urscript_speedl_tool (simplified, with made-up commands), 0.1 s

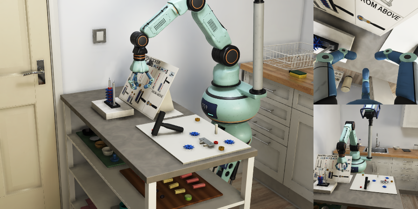R -82 687 2191, 0 100 1, 37 1 -93, 47, tips 0 -32 133, 27 15 133, -27 16 132. Base. Camera 1717, 0 33 94, 100 -1 0

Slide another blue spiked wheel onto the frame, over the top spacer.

speedl(in_tool([0.115, 0.198, 0.063, -0.01, -0.03, 0.16]), a=5)
rq_move(170)
set_thumb([0.000, 0.000, 0.000])
set_index([0.000, 0.000, 0.000])
set_middle([0.000, 0.000, 0.000])
set_base([0.000, 0.000, 0.00])
